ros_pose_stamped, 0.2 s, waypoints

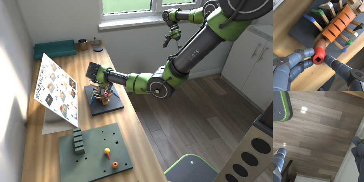R 646 -266 208, 0 0 -100, 100 0 0, 126, tips 0 -75 146, 12 74 147, -12 74 147. L 604 329 134, 14 -3 -99, 33 -94 8, 18, tips 0 18 144, 12 -17 146, -12 -17 146. Base. Camera -108 712 851, 57 -49 -66, -63 -77 3
right_pose: {position: {x: 0.6463, y: -0.2655, z: 0.2076}, orientation: {x: -0.707, y: -0.707, z: 0.001, w: 0.001}}
right_gripper: {position: 0.1261}
right_thumb: {thumb_x: 0.0000, thumb_y: -0.0749, thumb_z: 0.1456}
right_index: {index_x: 0.0115, index_y: 0.0736, index_z: 0.1467}
right_middle: {middle_x: -0.0115, middle_y: 0.0736, middle_z: 0.1467}
left_pose: {position: {x: 0.6041, y: 0.3291, z: 0.1337}, orientation: {x: 0.983, y: 0.170, z: 0.065, w: 0.028}}
left_gripper: {position: 0.0179}
left_thumb: {thumb_x: 0.0000, thumb_y: 0.0183, thumb_z: 0.1440}
left_index: {index_x: 0.0115, index_y: -0.0167, index_z: 0.1461}
left_middle: {middle_x: -0.0115, middle_y: -0.0165, middle_z: 0.1459}
base: {forward: 0.0000, left: 0.0000, turn_left: 0.000}

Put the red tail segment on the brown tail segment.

right_pose: {position: {x: 0.6458, y: -0.2656, z: 0.2077}, orientation: {x: -0.707, y: -0.707, z: 0.000, w: 0.001}}
left_pose: {position: {x: 0.6042, y: 0.3292, z: 0.1257}, orientation: {x: 0.983, y: 0.166, z: 0.070, w: 0.032}}
left_gripper: {position: 0.0037}
left_thumb: {thumb_x: 0.0000, thumb_y: 0.0011, thumb_z: 0.1370}
left_index: {index_x: 0.0115, index_y: 0.0002, index_z: 0.1391}
left_middle: {middle_x: -0.0115, middle_y: -0.0022, middle_z: 0.1403}
base: {forward: 0.0002, left: -0.0001, turn_left: -0.001}
